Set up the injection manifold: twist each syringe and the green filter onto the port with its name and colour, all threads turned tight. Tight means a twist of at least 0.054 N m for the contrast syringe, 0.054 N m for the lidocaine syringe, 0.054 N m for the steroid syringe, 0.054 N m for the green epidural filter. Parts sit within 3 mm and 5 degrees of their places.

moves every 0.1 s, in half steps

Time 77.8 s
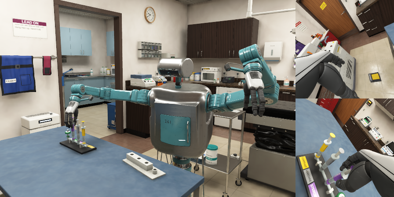C510 R390593571500600500483500401026t515526625i524566626m506567625e426560656 L594542451500600500511500599096t515512623i521394624m504394625e642536513

R499500498500394500500e476474434
R501498498500408500500
R501498498498430501500
R500502500500460500500
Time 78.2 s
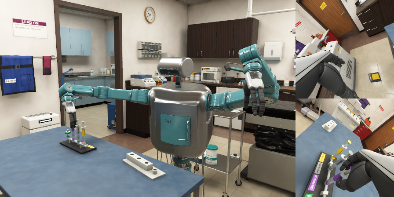C510 R390593571500600500547500411025t515527625i524566626m506567625e422555643 L594542451500600500511500599096t515512623i521394624m504394625e642536513

R500500500500484500500
hold
hold
hold
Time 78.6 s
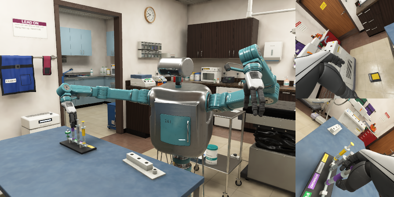C510 R390593571500600500553500415025t515527624i524566626m506567625e422555641 L594542450500600500511500599096t515512623i521394624m504394625e642536513

hold
R498502501
hold
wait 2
Rt500505500i500495500m500496500
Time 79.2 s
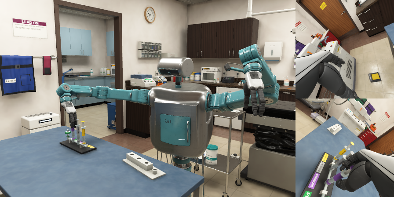C510 R390593571500600500553500415025t515527624i524566626m506567625e422555640 L594542450500600500511500599096t515512623i521394624m504394625e642536513

Rm500495500
Rt500505500i500494500
Rt500505500i500494500m500495500
R501500502t500505500i500494500m500495500
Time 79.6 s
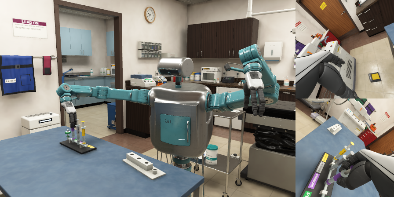C510 R390593571500600500553500415013t515533625i524560626m506561625e422555640 L594542450500600500511500599096t515512623i521394624m504394625e642536513

Rt500505500i500499500m500495500
Rt500500499m500495500
Rt501503499i499496499m500499500
Rt501507497i499493498m500498498
Rt501510498i499492498m500497498
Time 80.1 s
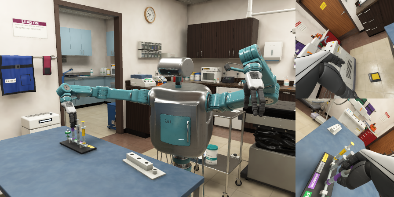C510 R390593571500600500553500415009t515534624i524559626m506559625e422555641 L594542450500600500511500599096t515512623i521394624m504394625e642536513

R500500500500508500500
R500500500500526500500t501509498
R500500500501550502500
R500502500501578502500t502510497m500496498
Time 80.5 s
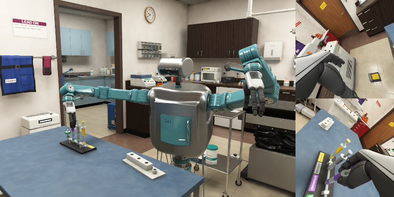C510 R390593571500600501529501404009t514535625i525558626m506558625e423556646 L594542450500600500511500599096t515512623i521394624m504394625e642536513

R501502502500596500500i498493498
R501502502499604498500t502511497
R502502499499606498500t503512496i498492497m499495498
R502502499498608501500
